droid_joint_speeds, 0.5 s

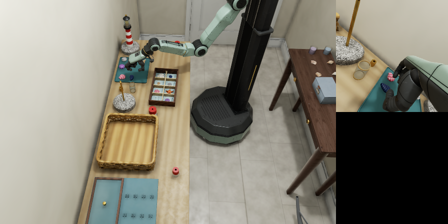R joints 3 28 86 -10 -72 13, 775 -59 95, 10 -4 -99, 95 -30 11, 25, tips 22 25 129, 22 85 131, 8 52 89, -13 48 80. Torso joints 633. Base. Camera 1041 1440 1522, -20 -59 -79, -94 33 0

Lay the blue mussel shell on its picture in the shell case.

[0.08, 0.22, -0.62, 0.03, 0.21, 0.09, 0.81, 0.000, 0.003, -0.001, 0.000, 0.002, -0.001, 0.000, 0.000, 0.002, 0.000, 0.000, 0.002, 0.000, 0.000, 0.000, 0.000]
